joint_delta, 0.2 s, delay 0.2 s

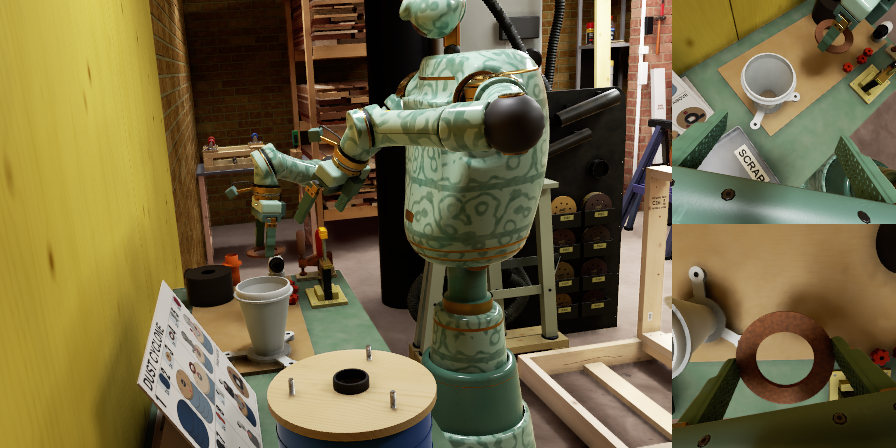R joints 50 10 -50 85 84 -128 86, 496 -63 1012, 13 3 -99, 17 -99 -1, 92. L joints 85 77 -88 135 96 -60 25, 391 214 1153, 38 -47 -80, -78 -62 -1, 110. Torso joints 462. Base. Camera 573 1465 1436, -16 -96 -24, -98 18 -6

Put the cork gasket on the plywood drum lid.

R517479491495519479537499 B500500500
